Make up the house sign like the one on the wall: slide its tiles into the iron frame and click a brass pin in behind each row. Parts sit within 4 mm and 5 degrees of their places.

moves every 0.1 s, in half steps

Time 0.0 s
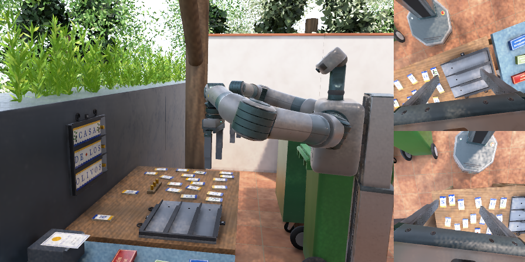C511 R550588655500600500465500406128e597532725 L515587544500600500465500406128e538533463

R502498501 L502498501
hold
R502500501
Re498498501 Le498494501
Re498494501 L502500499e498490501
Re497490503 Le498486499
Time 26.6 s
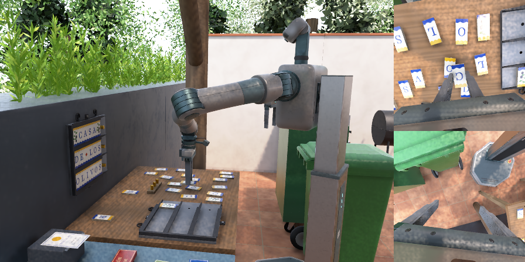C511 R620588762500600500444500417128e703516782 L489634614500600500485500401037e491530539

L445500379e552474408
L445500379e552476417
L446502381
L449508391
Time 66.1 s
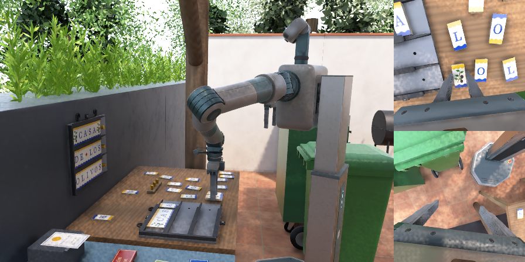C511 R620588762500600500444500417128e703516782 L519640588500600500519500598037e506528516

L424456487500498500500
L400478484
L385492481501496502500
L382498480
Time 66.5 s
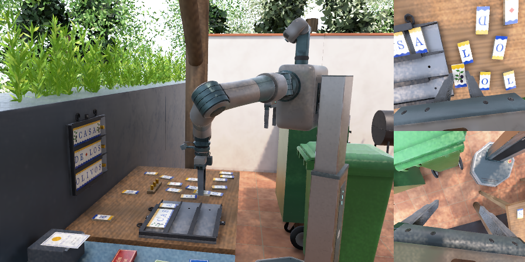C511 R620588762500600500444500417128e703516782 L502634585501600500518500598037e510524512

L382502480501496502500
L386506480
L397510483
L413512486499498503500
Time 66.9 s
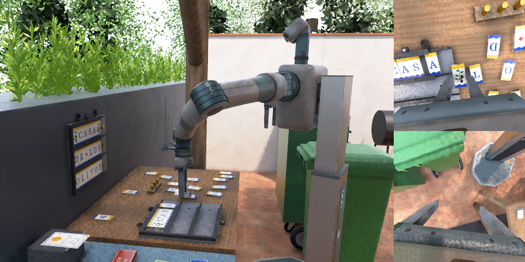C511 R620588762500600500444500417128e703516782 L482635582501600501517499599037e508523514

L435512490
L457508492
L478504494
L494500497500498500500
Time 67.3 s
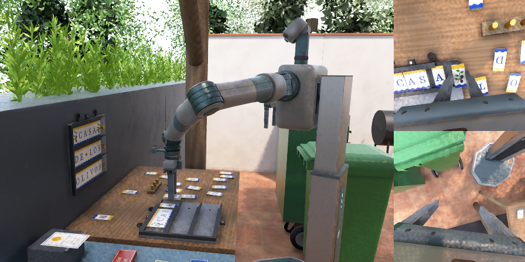C511 R620588762500600500444500417128e703516782 L473637581500600500516500599037e506524516

hold
L502498499
hold
hold
L501506493
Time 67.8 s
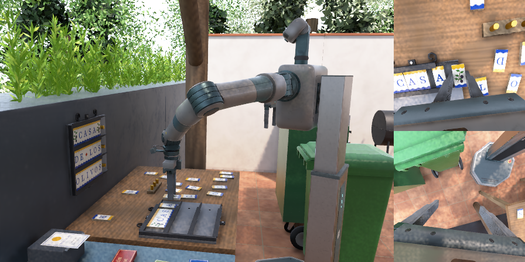C511 R620588762500600500444500417128e703516782 L473637581500600500515500599037e506524517

L499514485e496498505
L496518472
L494516464
L495510453
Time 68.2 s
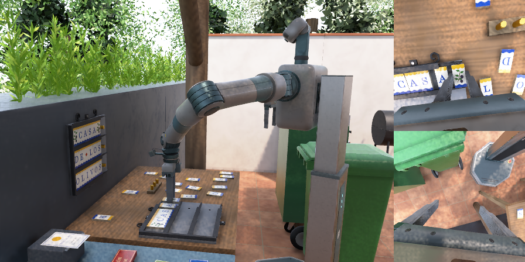C511 R620588762500600500444500417128e703516782 L472640577500600500515500599037e506523516

L495504448
L494500444
L494498447
L496498455
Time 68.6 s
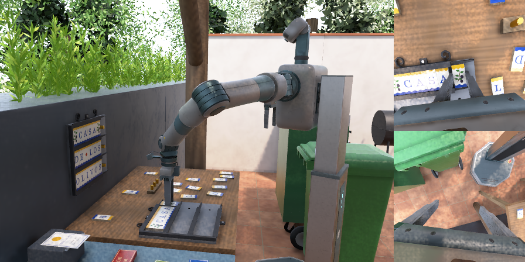C511 R620588762500600500444500417128e703516782 L471641568500600501515499599037e510523512

L495498466498500501510
L498498480498500501509
hold
hold
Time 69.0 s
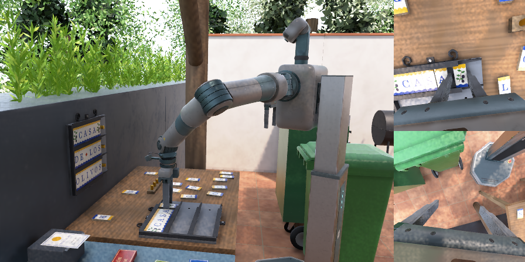C511 R620588762500600500444500417128e703516782 L470641563500600500515500599046e512522510

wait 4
L501498502
hold
hold
hold
L503494501489500501500
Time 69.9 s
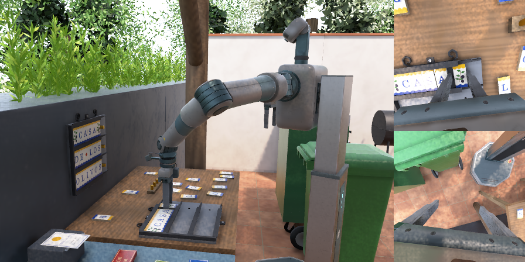C511 R620588762500600500444500417128e703516782 L470641563500600500515500599046e512522510

L503490501477500504500
L503488501467500507500
L500488496466500505500
L499490485477500504500
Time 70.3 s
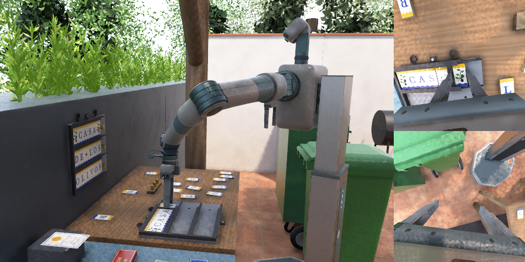C511 R620588762500600500444500417128e703516782 L470639564497599484515516598046e507523515

L496494472488500502500
L499498469
L500498470
L498498480
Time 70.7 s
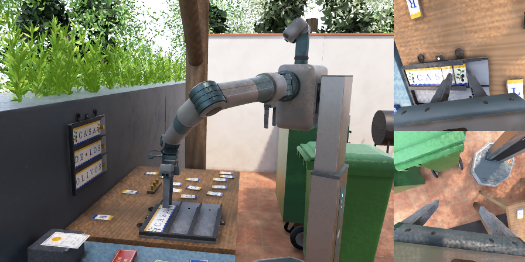C511 R620588762500600500444500417128e703516782 L469639559497598479515522597046e508523514

L498498488
L499500494
hold
hold
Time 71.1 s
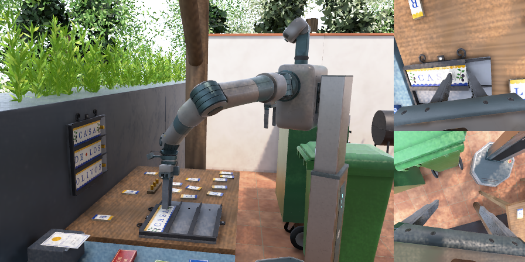C511 R620588763500600500444500417128e703516782 L469639558497598479515522597046e508523514

hold
L503482501511500499500
L504468511523500496500
L505466547534500495500
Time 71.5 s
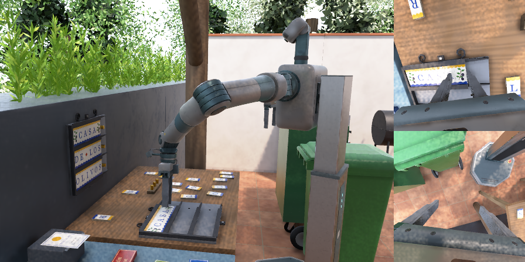C511 R620588762500600500444500417128e703516782 L469636559498599487515513598046e511522511

L508476587534500495500
L510488618523502496500
L509494629512506498500e441506559
L511498633504510500500
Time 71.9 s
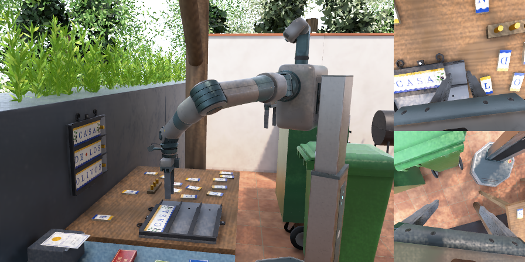C511 R620588762500600500444500417128e703516782 L470634576500600500516500599046e508522514

L510496631500514500500
L514498629500514500500
L513498628500516500500
L511504617502514499500
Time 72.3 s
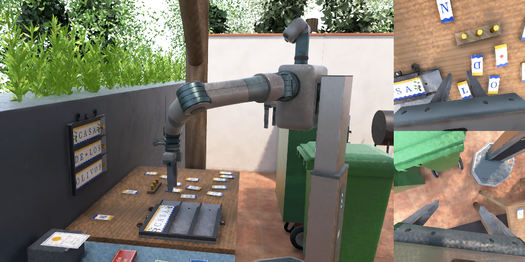C511 R620588762500600500444500417128e703516782 L472634602500600499526500597046e496524529

L508510603502512499500
L505514577501508502500
L504514550501506502500
L504510523
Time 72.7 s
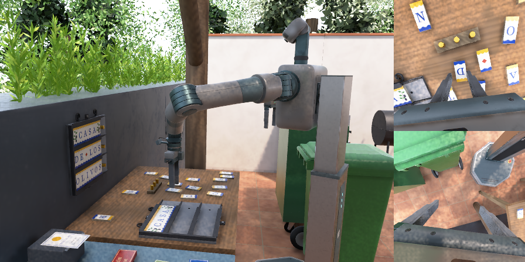C511 R620588763500600500444500417128e703516782 L473636614500600500530500595046e489527542

hold
hold
hold
hold
L498508501
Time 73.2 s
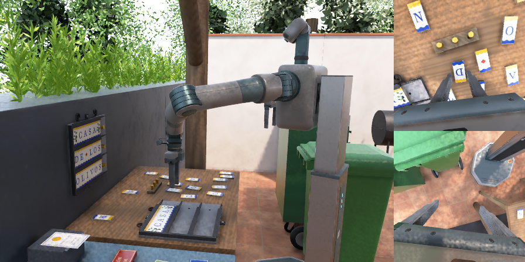C511 R620588762500600500444500417128e703516782 L473637615500600500531500595046e488527543

L495518503
L496528505
L499528503e493510520
L502524499
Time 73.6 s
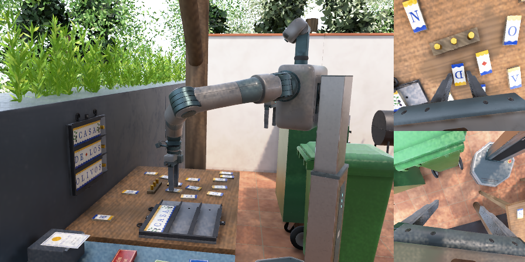C511 R620588763500600500444500417128e703516782 L472641616500600500531500595046e488529545

L501516497
hold
hold
hold
